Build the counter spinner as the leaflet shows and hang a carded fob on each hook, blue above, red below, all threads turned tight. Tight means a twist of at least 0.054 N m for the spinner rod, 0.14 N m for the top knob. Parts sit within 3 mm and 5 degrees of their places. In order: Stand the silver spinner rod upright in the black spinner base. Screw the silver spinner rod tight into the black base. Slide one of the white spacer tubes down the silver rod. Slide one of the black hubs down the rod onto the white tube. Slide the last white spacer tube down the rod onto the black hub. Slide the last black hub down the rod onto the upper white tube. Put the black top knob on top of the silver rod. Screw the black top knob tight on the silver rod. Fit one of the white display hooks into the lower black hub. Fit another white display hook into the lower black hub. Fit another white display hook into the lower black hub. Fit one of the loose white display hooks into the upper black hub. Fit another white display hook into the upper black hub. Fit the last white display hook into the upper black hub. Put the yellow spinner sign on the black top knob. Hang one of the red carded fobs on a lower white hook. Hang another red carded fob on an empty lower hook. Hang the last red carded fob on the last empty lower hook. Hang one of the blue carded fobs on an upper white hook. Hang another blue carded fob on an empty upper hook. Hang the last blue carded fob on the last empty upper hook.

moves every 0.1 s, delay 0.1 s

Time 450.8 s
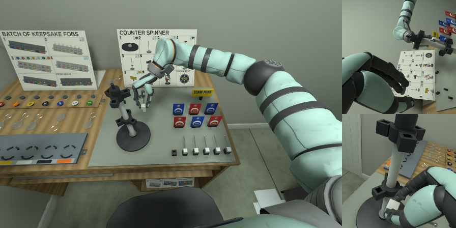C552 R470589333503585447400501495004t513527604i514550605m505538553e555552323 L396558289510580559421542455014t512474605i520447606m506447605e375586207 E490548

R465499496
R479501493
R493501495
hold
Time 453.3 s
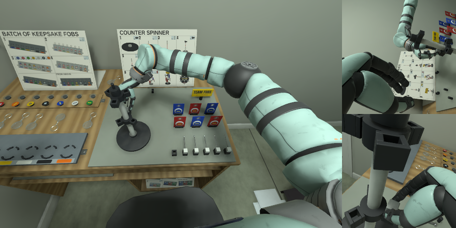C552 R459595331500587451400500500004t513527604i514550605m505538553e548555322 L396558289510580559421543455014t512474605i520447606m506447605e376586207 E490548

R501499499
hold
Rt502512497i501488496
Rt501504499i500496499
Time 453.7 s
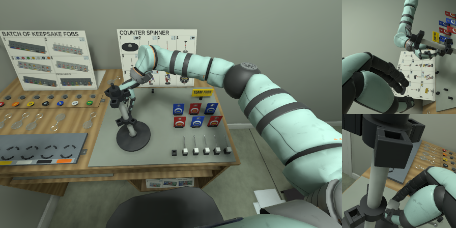C552 R459595331500587451400500500004t513527604i514550605m505538553e548555322 L396558289510580559421543455014t512474605i520447606m506447605e376586207 E490548

Rt500499500i500501500
Rt500499500i501501500
Rt500498500i501502500
Rt500498500i500502500
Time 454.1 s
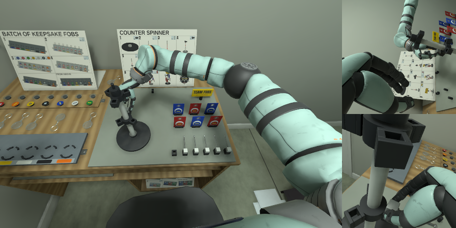C552 R459595331500587451400500500007t513525604i514553606m505538553e548555322 L396558289510580559421543455014t512474605i520447606m506447605e376586207 E490548

Rt500495500i500506500m500500501
Ri499505500m500499505
Rt500497500m500500505
Rm500500505
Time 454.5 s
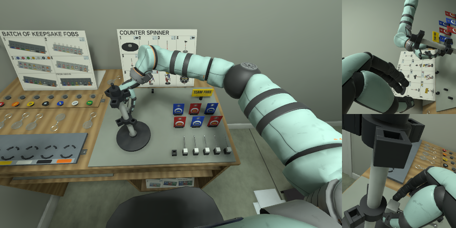C552 R459595331500587451400500500014t513521604i513558606m505537557e548555322 L396558289510580559421543455014t512474605i520447606m506447605e376586207 E490548

Rm500500505
Rm500499503
Rm500499503
Rm500500502
R502496500
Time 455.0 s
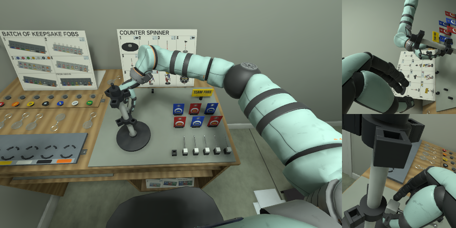C552 R459595331500587451400500500014t513521604i513558606m506536562e548555322 L396558289510580559421543455014t512474605i520447606m506447605e376586207 E490548

R502488504
R503480509500498500500
R511482511502491501500
R522489510505483501500
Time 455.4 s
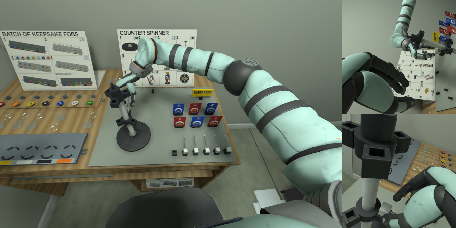C552 R461589335503588452400500494014t513521604i513558606m506537562e546551322 L396558289510580559421543455014t512474605i520447606m506447605e376586207 E490548

R531498508508476501500
R536505505509470501500
R538508501509468502500
R538508498508468503500
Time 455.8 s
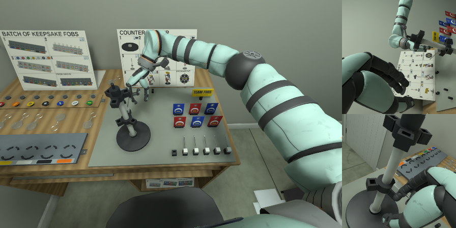C552 R476591338517593468411500454014t513521604i513558606m506537562e547547322 L396558289510580559421543455014t512474605i520447606m506447605e376586207 E490548

R537508495508468504500
R537508493507468505500
R537509491506468506500
R537509490505468507500
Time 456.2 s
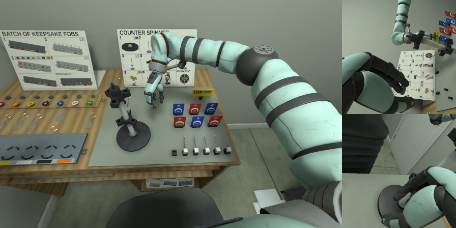C552 R492596336519597488442501418014t513521604i513558606m506537562e555544323 L396558289510580559421543455014t512474605i520447606m506447605e376586207 E490548

R537509490504468507500
R537509490503467508500
R537509489502468508500
R538510489501468508500
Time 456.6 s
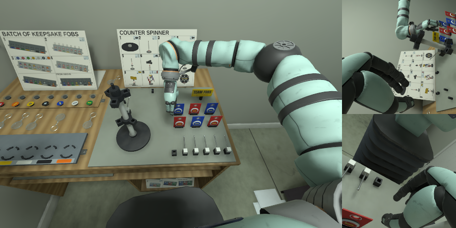C552 R507600333509600500487501401014t513521604i513558606m506537562e565541322 L396558289510580559421543455014t512474605i520447606m506447605e376586207 E490548

R538509489499468508500
R537509489498468508500
R537510490497468508500
R537510490496468508500
